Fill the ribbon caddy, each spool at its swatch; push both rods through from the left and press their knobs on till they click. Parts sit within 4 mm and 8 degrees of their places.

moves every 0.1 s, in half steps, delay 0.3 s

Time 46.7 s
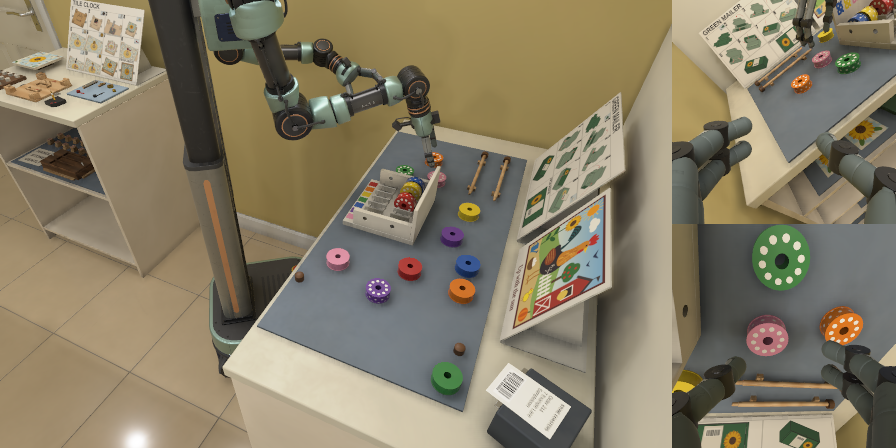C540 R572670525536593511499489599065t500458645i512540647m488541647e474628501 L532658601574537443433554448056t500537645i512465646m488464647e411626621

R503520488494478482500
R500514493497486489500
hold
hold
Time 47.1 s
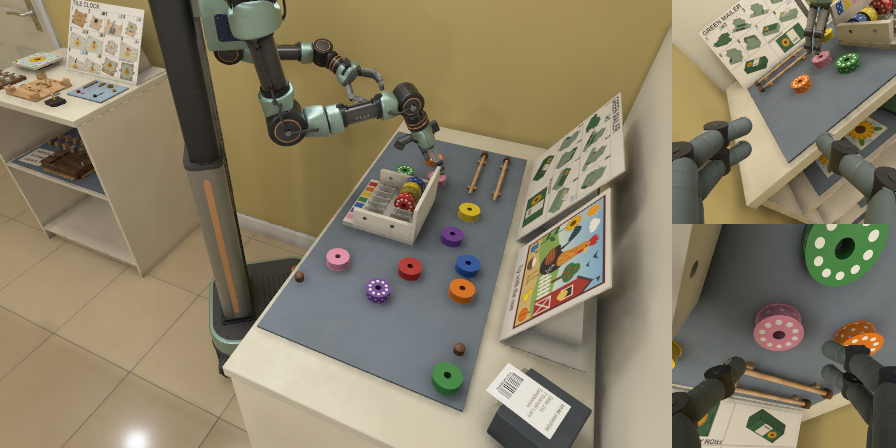C540 R574676521547587514474499596065t500458645i512540647m488541647e469630496 L532658601574537443433554449056t500537645i512465646m488464647e411626621

hold
R498518499
R498536499
R498544499
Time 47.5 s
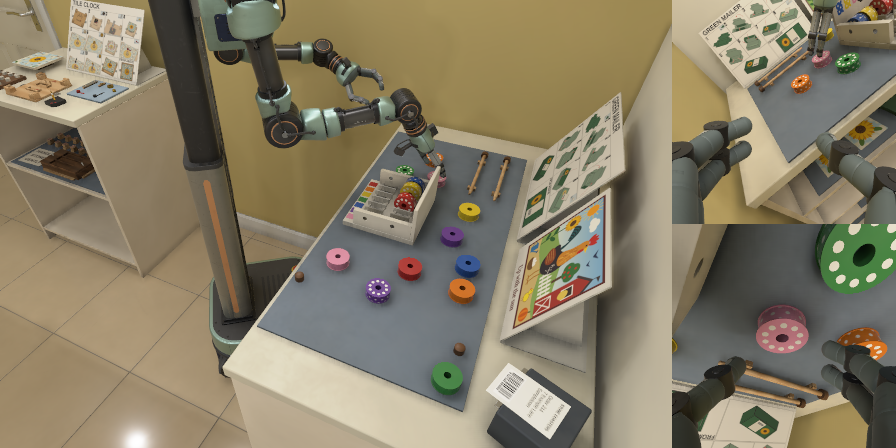C540 R575677521548586515471500596065t500458645i512540647m488541647e469630495 L532658601574537443433554449056t500537645i512465646m488464647e411626621

R498538499498500499500t500501500i500499500m500499500
R498530499t500504500i500497500m500497500
R498522499t500503500
R498512499t500511500i500489500m500489500
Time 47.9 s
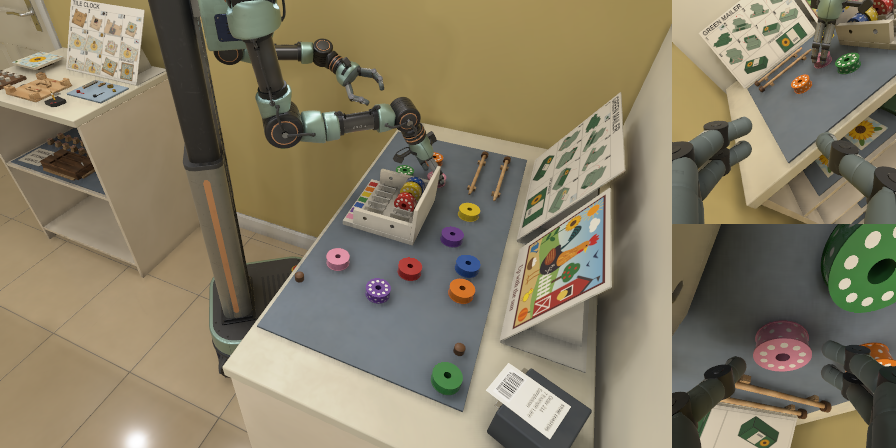C540 R575684521548586515471500596065t500458645i512540647m488541647e469630495 L532658601574537443433554449056t500537645i512465646m488464647e411626621

Rt500512500i500488500m500488500
R498506496499500502500t500503499i500496500m500498499
Rt500505499i500495500m500495499
Rt500509498i500494499m500491498
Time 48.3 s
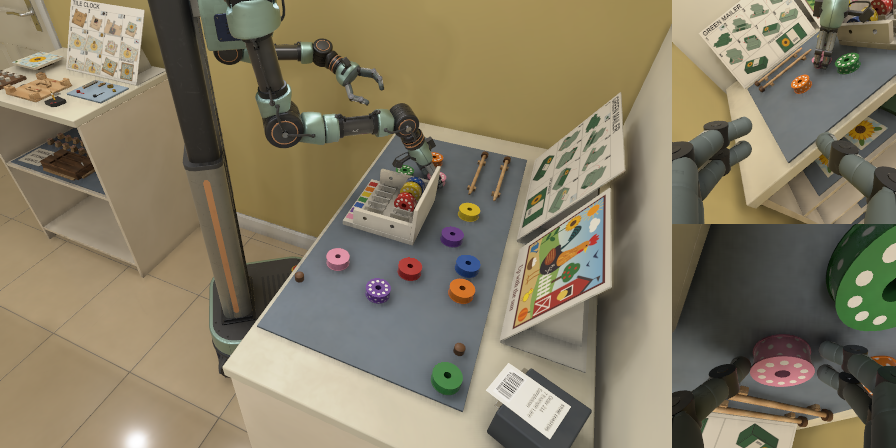C540 R575687522549586515471500596052t500466646i512536647m488534647e469630495 L532658601574537443433554448056t500537645i512465646m488464647e411626621

R498502496i500493499
R498486496497502501500t500510498i500491499m500488498
R495464497501508503500t500510498m500487498
R487442502507522504500t500511498m500486498
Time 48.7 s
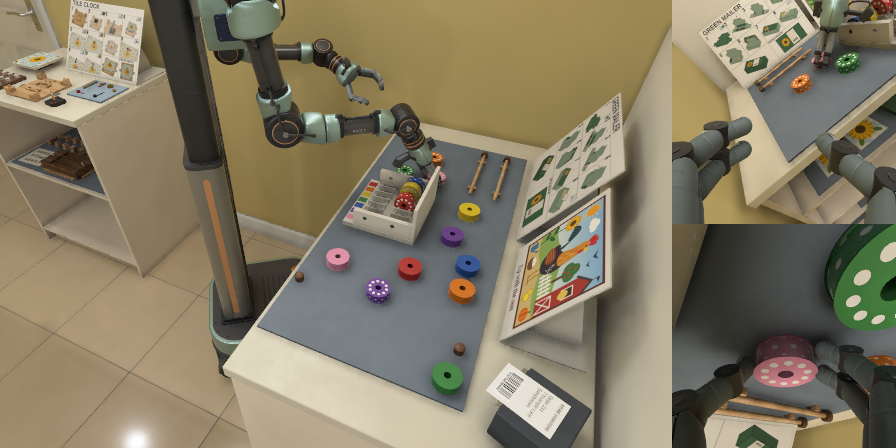C540 R575687522548586515471499596050t500467645i512534646m488535647e469630495 L532658601574537443433554448056t500537645i512465646m488464647e411626621

R476436501510536506500
R466436493516546508500
R461444480522550509500
R462454470530548509500
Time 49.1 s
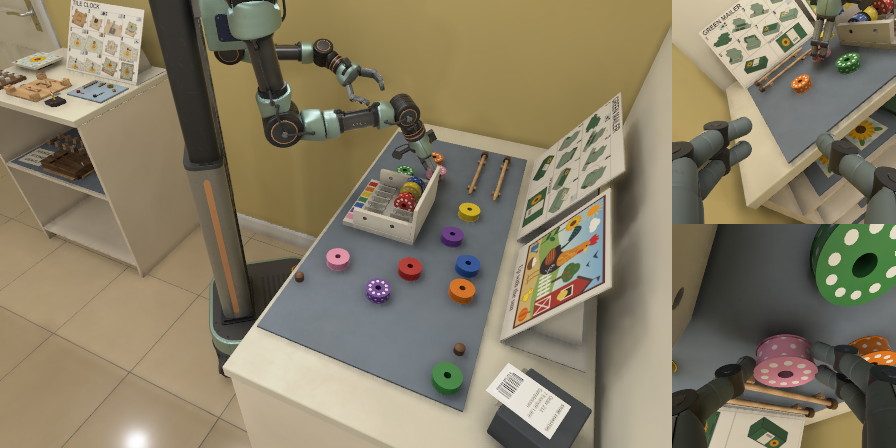C540 R573680521547587512481496598048t500467645i512530646m488534647e468630496 L532658601574537443433554449056t500537645i512465646m488464647e411626621

R465462462534546507500
R467468458538544507500
R470474458541542506500
R471476459542540508500
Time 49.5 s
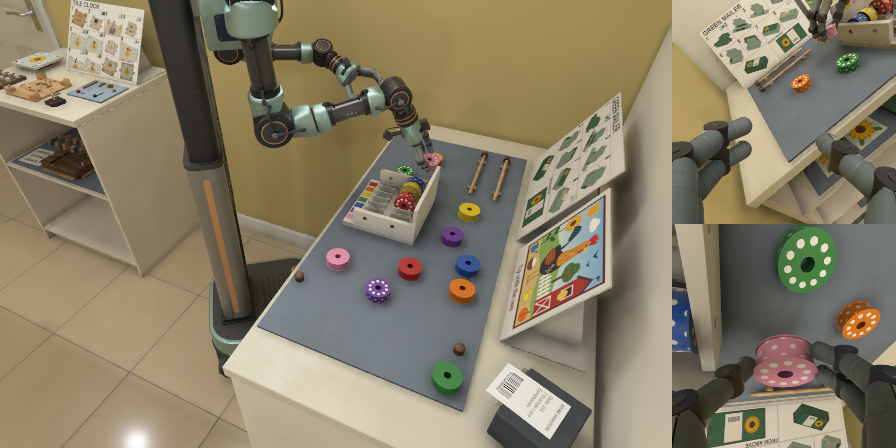C540 R565668516546588512520476595048t500467645i512530646m488534647e461631493 L532658601574537443433554449056t500537645i512465646m488464647e411626621

R473478460545538507500
R475482461545534507500
R475484461547534508500
R478486463548532511500
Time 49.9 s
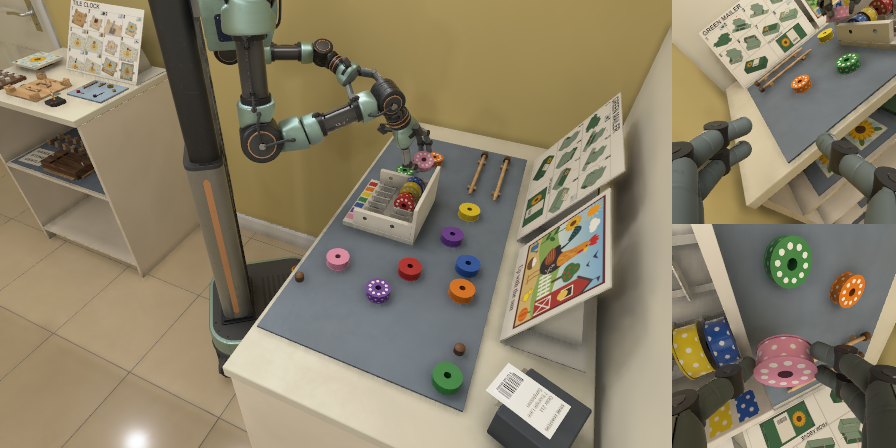C540 R559663508547584525546452575048t500467645i512530646m488534647e457629471 L532658601574537443433554449056t500537645i512465646m488464647e411626621

R478486463549530512500
R478488463549530512500
R477492465549528512500
R479496466548526513500
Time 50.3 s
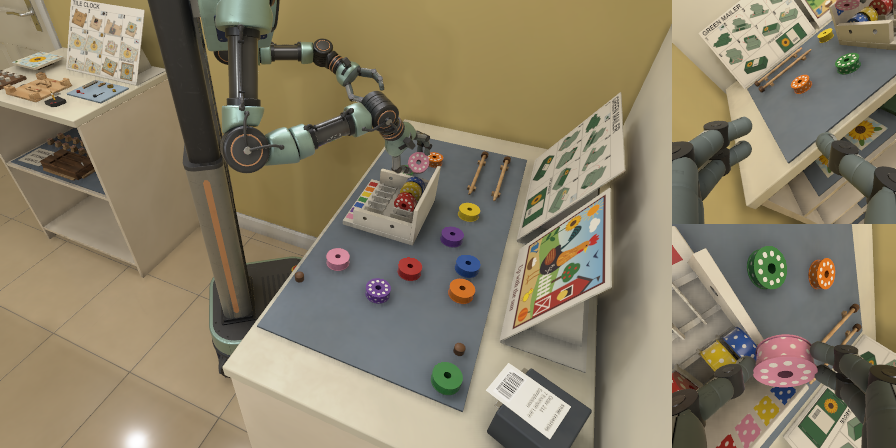C540 R555661502549578539562437547048t500467645i512530646m488534647e454621451 L532658601573537443433554449056t500537645i512465646m488464647e411626621

R481496467548524513500
R483498471544522513500
R486502473539520513500
R489504476535516512500
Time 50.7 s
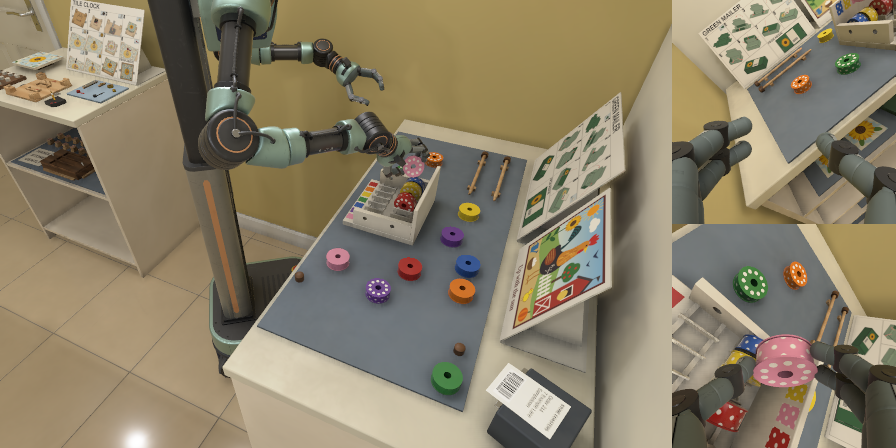C540 R551659494552565556575434506048t500467645i512530646m488534647e453600425 L532658600574537443433554449056t500537645i512465646m488464647e411626621

R491506480533514511500
R492510486530514512500
R493516489530514512500
R495514492524510510500
